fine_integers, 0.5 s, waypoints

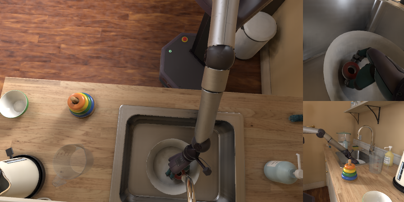R 657 467 23, 12 34 -93, 96 -29 2, 53, tips 15 12 125, 24 80 125, 6 79 125, -10 43 56, -22 42 51. Camera 699 329 1125, -15 -19 -97, -76 65 -1
65703,46748,2343,-23297,-17355,-4490,5281,1483,1169,12459,2392,7958,12534,588,7942,12550,-1046,4257,5555,-2222,4165,5054

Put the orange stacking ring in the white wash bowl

65650,46775,7374,-23298,-17354,-4490,8654,1496,-489,12458,2386,9681,12539,593,9663,12572,-1046,4057,6155,-2122,3852,5605
